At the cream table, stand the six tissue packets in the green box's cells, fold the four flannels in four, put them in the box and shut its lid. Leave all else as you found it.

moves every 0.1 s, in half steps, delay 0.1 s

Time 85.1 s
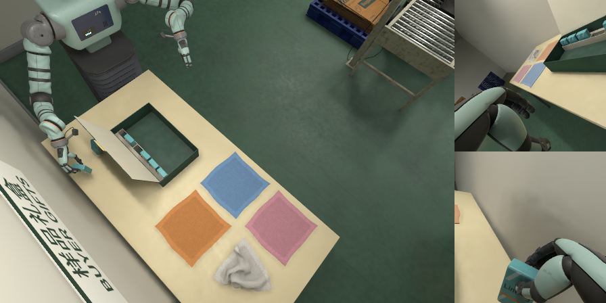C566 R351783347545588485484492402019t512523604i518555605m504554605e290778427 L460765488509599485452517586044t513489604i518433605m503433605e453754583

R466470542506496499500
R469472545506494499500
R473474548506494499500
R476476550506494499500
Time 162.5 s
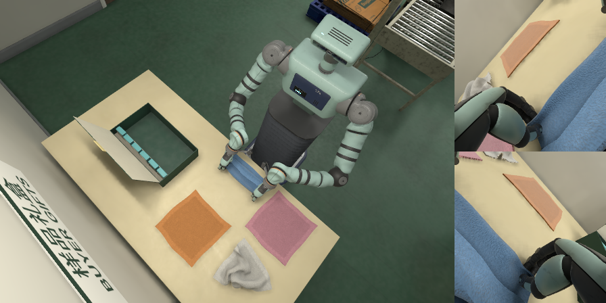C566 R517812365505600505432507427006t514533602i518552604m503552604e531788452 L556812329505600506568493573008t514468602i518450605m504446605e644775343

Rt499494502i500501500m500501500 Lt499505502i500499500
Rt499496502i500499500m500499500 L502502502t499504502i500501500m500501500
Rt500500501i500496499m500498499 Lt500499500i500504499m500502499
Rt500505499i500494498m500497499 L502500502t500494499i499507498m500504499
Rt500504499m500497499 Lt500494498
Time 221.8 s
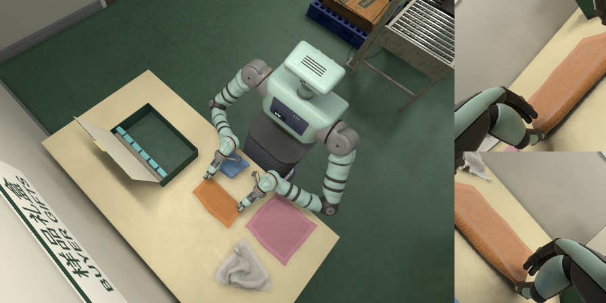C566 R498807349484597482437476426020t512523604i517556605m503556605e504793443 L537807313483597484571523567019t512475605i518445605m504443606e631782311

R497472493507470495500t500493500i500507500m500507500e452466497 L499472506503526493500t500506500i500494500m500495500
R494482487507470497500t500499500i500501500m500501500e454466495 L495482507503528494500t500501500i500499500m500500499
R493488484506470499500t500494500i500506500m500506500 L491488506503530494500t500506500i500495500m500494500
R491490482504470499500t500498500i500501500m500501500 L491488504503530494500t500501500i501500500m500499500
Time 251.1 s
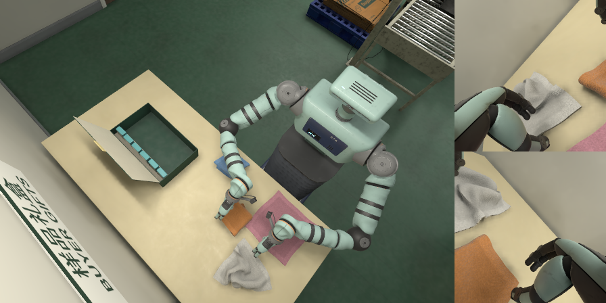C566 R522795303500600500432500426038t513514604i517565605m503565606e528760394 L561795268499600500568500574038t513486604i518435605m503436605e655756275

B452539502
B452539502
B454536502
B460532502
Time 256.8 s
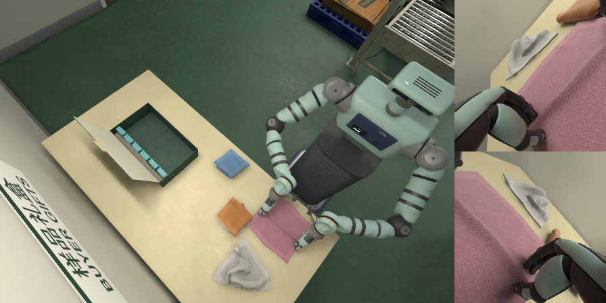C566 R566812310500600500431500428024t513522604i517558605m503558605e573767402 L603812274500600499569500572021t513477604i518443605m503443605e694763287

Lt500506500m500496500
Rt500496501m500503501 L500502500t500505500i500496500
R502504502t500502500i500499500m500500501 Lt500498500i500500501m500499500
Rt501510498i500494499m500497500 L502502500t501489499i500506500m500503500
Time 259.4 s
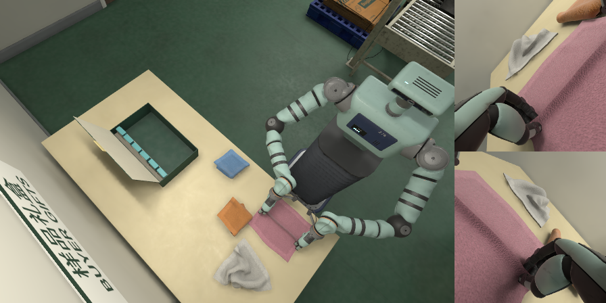C566 R565813310500600500431500428001t515534602i518548604m504548604e573767402 L603813274500600499569501572002t513465603i516451604m504451604e694763287

Ri498484493m500493497
R502502500 Li501516494
Rt502522489
hold
Lt502477488i498515493m500507497
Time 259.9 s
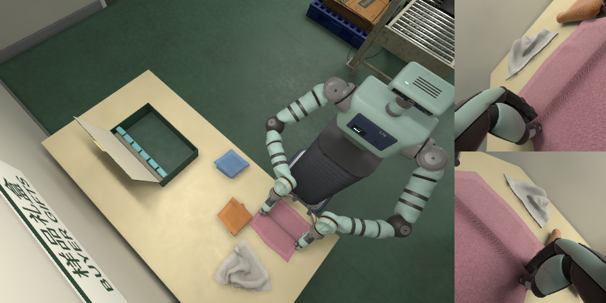C566 R566813310500600500431500428001t513534602i514548604m504547604e573767402 L603813274500600499569501572002t514466603i519452604m504451604e694763287

R500498502 L502502502
R500494502 L502496502
R498486502 L502488498
R500476502500500502500 L505480497502500500500i500516493
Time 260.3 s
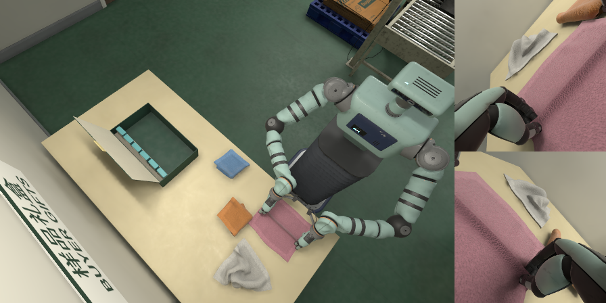C566 R566812310500600500431500428001t513534602i514548604m503547604e573767402 L603812274500600500569500572001t513466603i517452604m504452604e694763287

R500470500 L504472499
R500466500 L504466499
R500462500502500500500 L502462498500500498500
R498458498502498498500 L503458496503498496500
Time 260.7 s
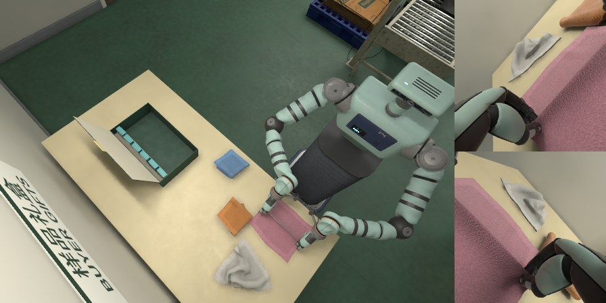C566 R565806310500600500431500428001t513534602i514548604m503547604e571765401 L603806274500600501569500572001t513466603i516452604m504453603e694761285

R498456498 L501454496
R498454498502498498500 L501454496
R498454498 L503452496502498498500
R499452496502500498500 L503452496
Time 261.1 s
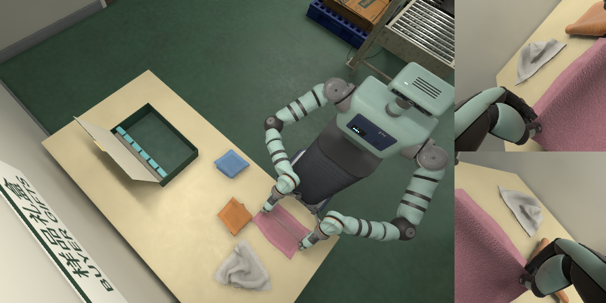C566 R565798309501600501432502427001t513534603i514548604m503547604e570762400 L603798273501600502569498573001t513466603i516452604m504453603e694757284

R498454498503500496500 L501454496502500498500
R498456498 L501458496503500496500
R496460497502500498500 L501460496
R496462499504500499500 L501460496503498496500
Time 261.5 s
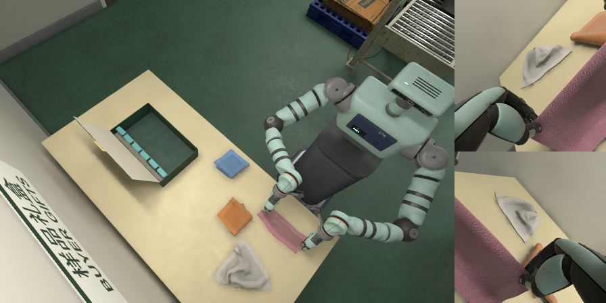C566 R565789308503600503432504427001t513534603i514548604m503547604e569757397 L603789272503600504568495573001t513466603i516452604m504453603e692753282

R498466500 L500466498
R498472500502500498500 L500472498500500498500
R498482502 L500480498t503476488
R500490502
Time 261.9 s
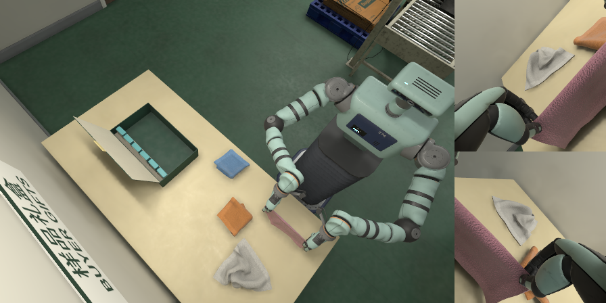C566 R564782307504600505432507427001t513534603i514548604m503547604e568753395 L602782271505600505568493573001t513466603i516452604m504453603e690749282

hold
hold
hold
hold
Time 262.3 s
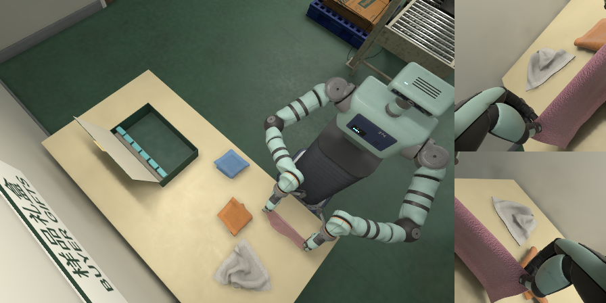C566 R564781307504600505432507427001t513534603i514548604m503547604e568753395 L602782271505600505568493573001t513466603i516452605m504452604e690749282

hold
Lm500507498
hold
Lm500507497
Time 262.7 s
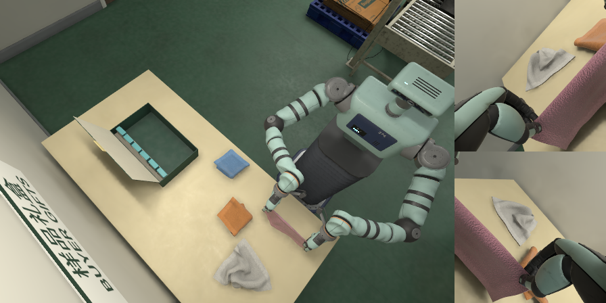C566 R564781307504600505432507427001t513534603i514548604m503547604e568753395 L602782271505600505568493573001t513466603i516452605m504452604e690749282

hold
hold
hold
Li500517493
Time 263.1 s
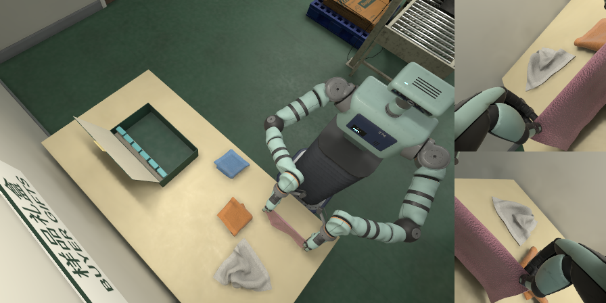C566 R564781307504600505432507427001t513534603i514548604m503547604e568753395 L602782271505600505568493573001t513466603i516452605m503453604e690749282

hold
hold
Lt504475487
hold
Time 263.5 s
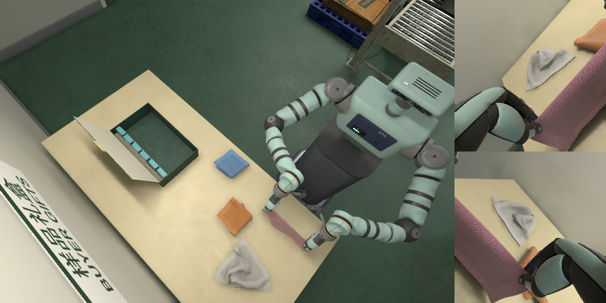C566 R564781307504600505432507427001t513534603i514548604m503547604e568753395 L602782271505600505568493573001t513466603i516452605m503453604e690749282

hold
hold
hold
hold
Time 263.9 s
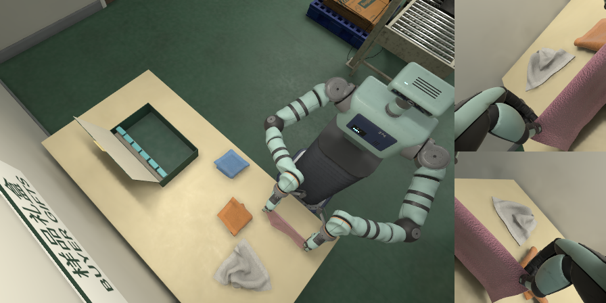C566 R564781307504600505432507427001t513534603i514548604m503547604e568753395 L602782271505600505568493573001t513466603i516452605m503453604e690749282

hold
hold
hold
hold
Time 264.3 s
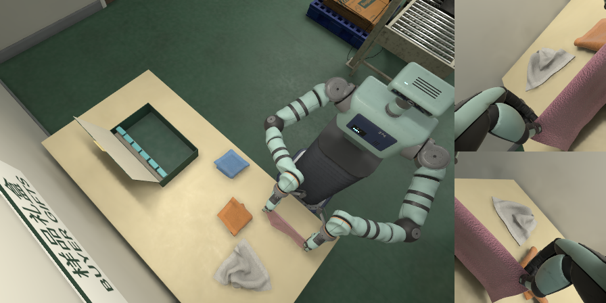C566 R564781307504600505432507427001t513534603i514548604m503547604e568753395 L602782271505600505568493573001t513466603i516452605m503453604e690749282

hold
R503498505 L507500503
R506502509498500502500 L511502508498500502500
R512506514495500503500 L512504512497500504500
R513508517495500503500 L515508517497500504500
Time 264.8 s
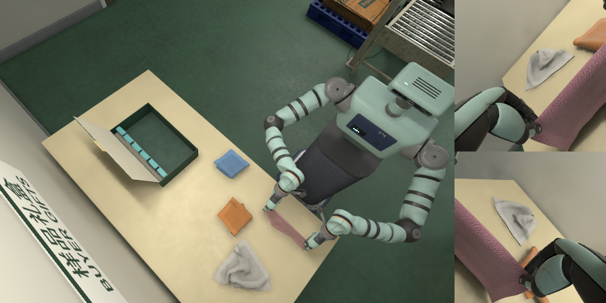C566 R565782308503600504432505427001t513534603i514548604m503547604e568754395 L603783272504600505568494573001t513466603i516452605m503453604e691749281

R515510517497500504500 L517510517495500503500
R517510517497500504500 L515510517495500503500
R517512519495500503500e497510518 L515512517495500503500i501517492
R515514519495500505500 L517512517495498503500e516508499
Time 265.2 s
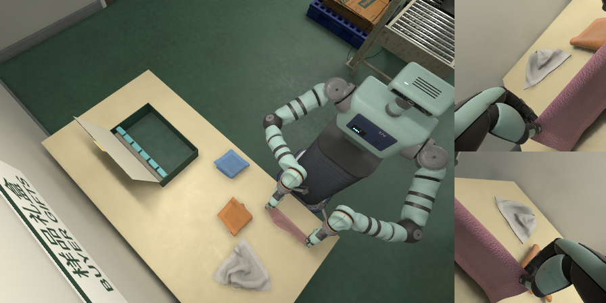C566 R568785311501600501432501426001t513534603i514548604m503547604e568757399 L606785276501600502568498573001t512466603i516452605m503453604e695752281

R517516519495500505500 L517514519495500505500m501507497
R517516517495500503500 L517516519495500505500
R517518517495500503500 L519518518495500503500
R517518519495500505500 L519518518495500503500
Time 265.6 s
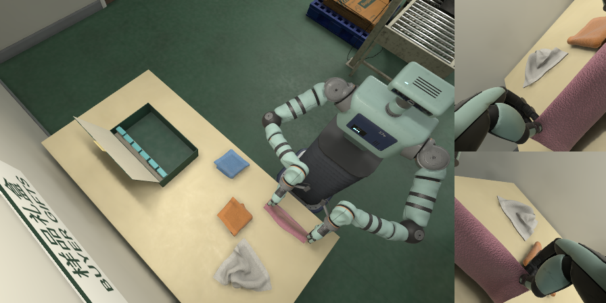C566 R572790315497600497432495427001t513534602i514548604m503547604e568761405 L610790280497600497568504573001t514466603i518452605m504453604e700756281

R517518519495500505500 L517516519495500505500
R517518519495500505500 L517518519495500505500
R517518519495500503500 L517518519495500503500
R517518519495500503500 L517518519495500503500
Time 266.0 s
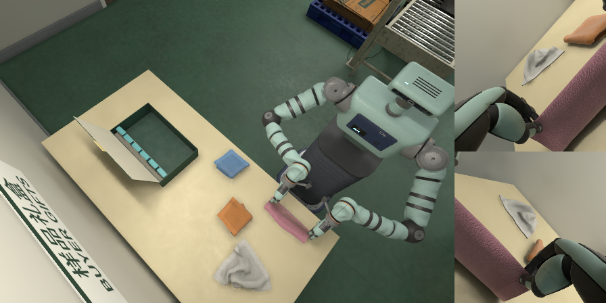C566 R575794319493600493432491427001t513534602i514548604m503547604e568764408 L613794283494600494568508573001t514466603i518452605m504453604e703759282

R517516517495500505500 L517518517495500505500
R517518517495500505500 L517516517495500505500
R517518519495500503500 L517518519495500503500
R517518519495500503500 L517518519495500503500
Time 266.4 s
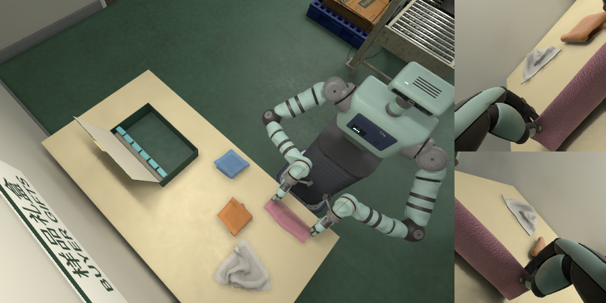C566 R578798322490599489433486427001t513535602i514548604m503547604e570768412 L616798287491599490567514573000t514466603i518452605m504453604e707763283

R517518519495500505500 L517518517495500505500
R517518517495500505500 L517518517495500505500
R517518517495500505500 L517518519495500505500
R517518519e503510515 L517518519495500503500
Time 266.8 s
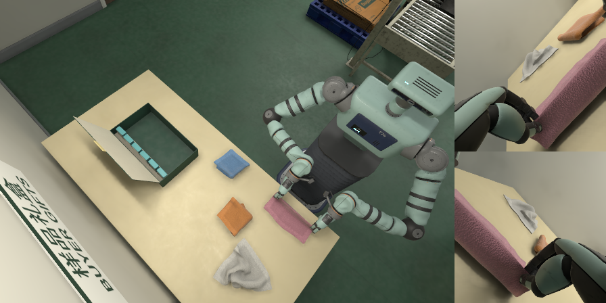C566 R581803326487598486434480428001t513535602i514548604m503547604e571772417 L620803291487598486567519572000t514466603i518452605m504453604e710767285

R515516517497500504500e502508513 L517514517497500504500e511508504
R513514515495500503500 L515514515497500504500
R512512514495500503500 L514512513497500504500
R512510514 L512510512498500502500
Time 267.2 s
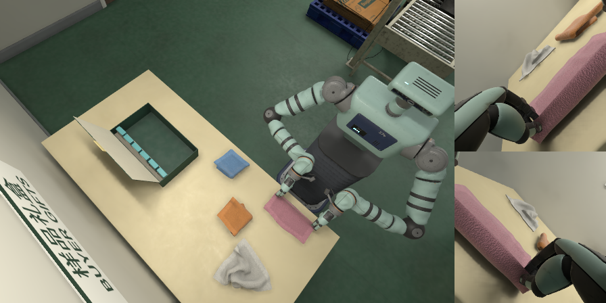C566 R584807329484597483434477429001t513535602i514548604m503548604e573774420 L623807294484597484566522572000t514465603i518452605m504453604e713770287

R512510512500500502500 L512510512498500502500
R510508512498500502500 L510508512498500502500
R508506510498500502500 L508506510498500502500
R507504507 L507504507
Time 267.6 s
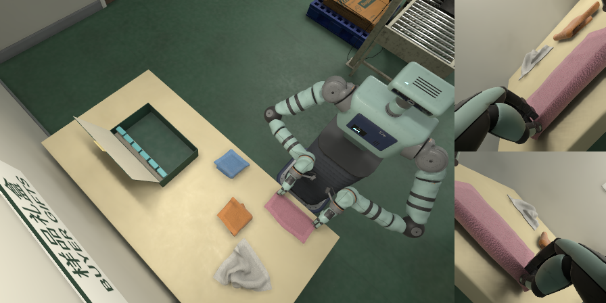C566 R586809332483597481435475429001t513535602i514549604m503548604e574776423 L625809296483597482566524571000t514465603i518452605m504453604e716772288

R505502505 L505502505
hold
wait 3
R502496502t503519491m500494497 Lt502478489i499515493m500506497
Rt502509497i502490497m500498500 L504496503t500489496i499509497m500502499
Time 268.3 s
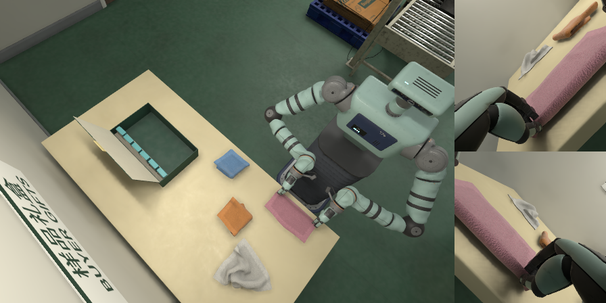C566 R587810332483597481435474429001t513535602i514549604m503548604e575777423 L625810297483597482566525571000t514465603i518452605m504453604e716773289

R503494505t500493501i503502500m500506501 Lt499506500i499496499m500494500
Rt500492502i503503501m500505501 L503494505t498506501i499497500m500497501
R505494505t500485502i503510501m500511501 L507492507t498513501i499492500m500491501
R507492507t500492502i502505501m500503501 L507492507t499508501i500496501m500496501
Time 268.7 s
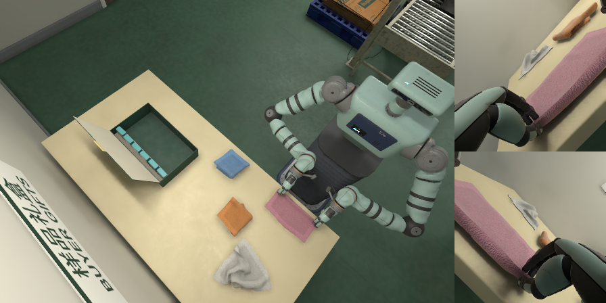C566 R588810333483597481435474429010t513529604i517551605m503552605e575777424 L626810297483597482566525571008t513470604i518449605m504449605e716773289

R505484507502494500500t500492500i501507500m500506500 L505486505500506498500t500509500i500493500m500493500
R503478505504488499500t500499500i500501500m501500500 L504478503503512496500t500502500i500498500m500498500
R502470502505482495500t500495500i500506500m500506500e469462502 L501470504505518497500t500506500i500494500m500494500e505462472
R498468500505476495500t500499500i500501500m500501500 L499468504505524495500t500502500i500498500m500498500
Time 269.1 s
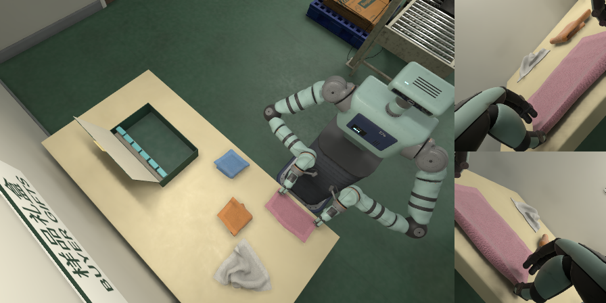C566 R589806334485597482439476424024t513521605i518557606m504557605e573776425 L627807298483597484571523567023t513479604i518443605m504443605e718772287

R495476493507472497500t500494500i500506500m500506500 L497474506505528493500t500507500i500493500m500493500
R492484486507470497500t500499500i500501500m500501500 L493482507503530494500t500502500i500498500m500498500
R491488482507470497500t500494500i500506500m500506500 L491488506503530496500t500507500i500494500m500494500
R491490482507470497500t500499500i500501500m500501500 L491490506503530494500t500502500i500498500m500498500
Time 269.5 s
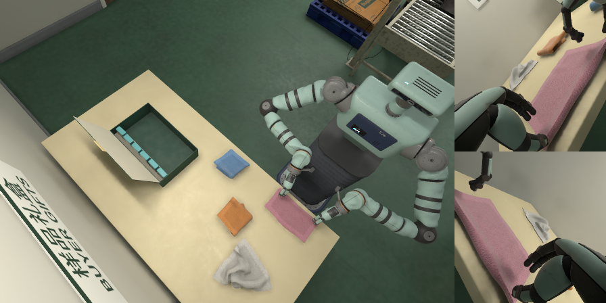C566 R587802332491598484456482412032t513517605i518562606m503562606e566766425 L625802300485598490584518551033t512483604i518438605m504438605e718763282

R491490484504470499500t500494500i500506500m500506500 L493490507503530494500t500507500i500493500m500493500
R491490484504470499500t500499500i500501500m500501500 L493490507503528494500t500502500i500498500m500498500
R491490482507470497500t500494500i500506500m500506500 L491490506501528496500t500507500i500494500m500494500
R491490482506472499500t500499500i500501500m500501500 L491492506501530496500t500502500i500499500m500499500
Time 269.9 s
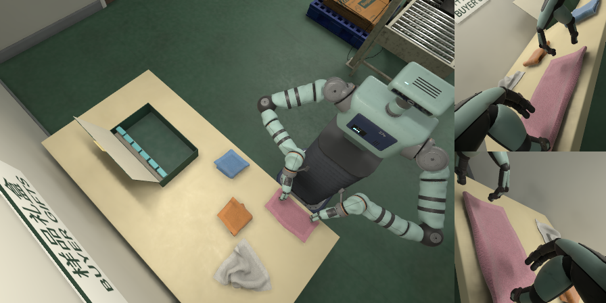C566 R585801328495599487478487403040t513513605i518566606m503566606e562757424 L623801301488599495594513531043t512488604i518433605m504433605e718756278

R491490482504472499500t500494500i499506500m500506500 L493492507503530494500t501505500i500495500m500495500
R491490482504470499500t500498500i499501500m500501500 L493490507503528494500t501502500i500498500m500498500
R491490482506470499500t500495500i500505500m500505500 L490490508503530494500t500504500i500496500m500496500
R493492482506470499500t500497500i500502500m500502500 L490492508503530494500t500502500i500498500m500498500
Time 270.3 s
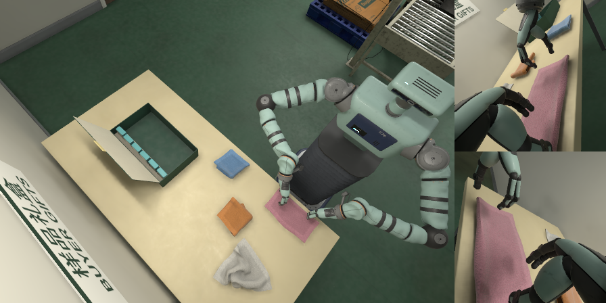C566 R583799323499600491500491400049t512509605i517570606m503570606e559750421 L621799302491600499599509509051t513493604i518429605m504429605e717750276

R500494480504470499500t500497500i500503500m500503500 L488494508501528496500t500502500i500498500m500498500
R505496474504470501500 L486496512501528496500
R511500472504470501500 L483498513500530498500e468478496
R514500470502470500500 L481500513498530498500
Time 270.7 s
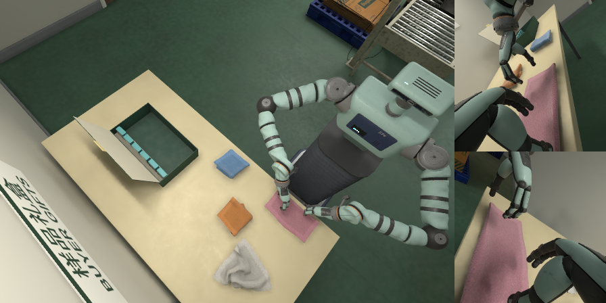C566 R583799317501600495525495403055t512506605i518573606m503573606e559745412 L618799305494600502598506483055t513495605i518427605m504427605e711743275

R514502470502472502500 L481502515498530498500
R516502470502472502500 L481500517498530498500
R516500470502470502500 L483500515498530498500
R516500470504470503500 L483502517498530498500
